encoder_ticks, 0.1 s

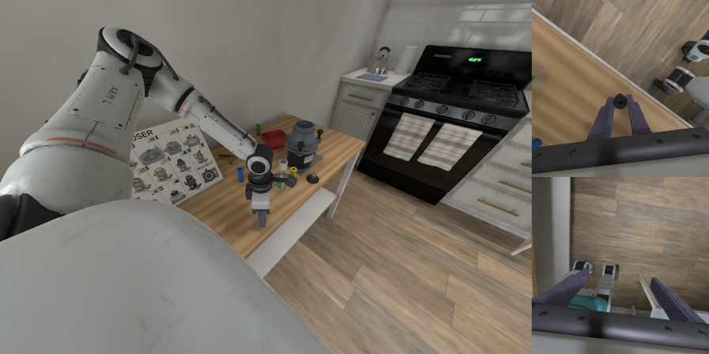R joints 139 52 -103 122 -51 97 -111, 313 -202 355, 0 0 -100, 0 -100 0, 128. L joints -57 126 24 118 91 -48 8, 374 320 45, 0 0 -100, -71 -71 0, 27. Torso joints 369. Base. Head 45 42. Camera 129 59 564, 53 52 -67, 71 -71 0
3627,2638,874,3432,1463,3150,781,128,1405,3487,2324,3389,3085,1500,2136,27,369,0,0,2048,2558,2525

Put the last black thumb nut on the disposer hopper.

3627,2638,874,3432,1463,3150,781,128,1464,3469,2323,3408,3121,1456,2113,0,369,0,0,2048,2558,2525
